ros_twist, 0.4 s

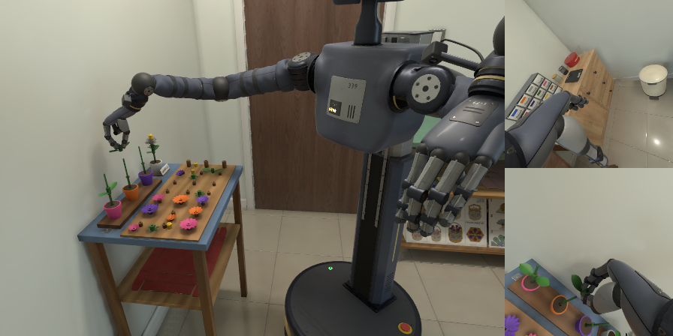R 660 -465 223, 3 -2 -100, 83 -56 4, 4, tips 15 38 124, 24 57 125, 6 58 125, -10 43 56, -22 42 51. L 423 441 360, 0 0 -100, -100 0 0, 96, tips 15 12 123, 21 -106 124, 4 -106 125, -13 -107 122, -28 -104 102. Base. Camera 803 624 588, -46 -78 -43, -85 53 -5

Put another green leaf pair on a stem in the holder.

right_twist: {linear: {x: -0.006, y: 0.006, z: -0.055}, angular: {x: -0.06, y: -0.13, z: 0.39}}
right_gripper: {position: 0.000}
right_thumb: {thumb_x: 0.000, thumb_y: 0.000, thumb_z: 0.000}
right_index: {index_x: 0.000, index_y: 0.000, index_z: 0.000}
right_middle: {middle_x: 0.000, middle_y: 0.000, middle_z: 0.000}
right_ring: {ring_x: 0.000, ring_y: 0.000, ring_z: 0.000}
right_little: {little_x: 0.000, little_y: 0.000, little_z: 0.000}
left_twist: {linear: {x: 0.000, y: 0.000, z: 0.000}, angular: {x: 0.00, y: 0.00, z: 0.00}}
left_gripper: {position: 0.096}
left_thumb: {thumb_x: 0.000, thumb_y: 0.000, thumb_z: 0.000}
left_index: {index_x: 0.000, index_y: 0.000, index_z: 0.000}
left_middle: {middle_x: 0.000, middle_y: 0.000, middle_z: 0.000}
left_ring: {ring_x: 0.000, ring_y: 0.000, ring_z: 0.000}
left_little: {little_x: 0.000, little_y: 0.000, little_z: 0.000}
cmd_vel: {linear: {x: 0.000, y: 0.000}, angular: {z: 0.000}}
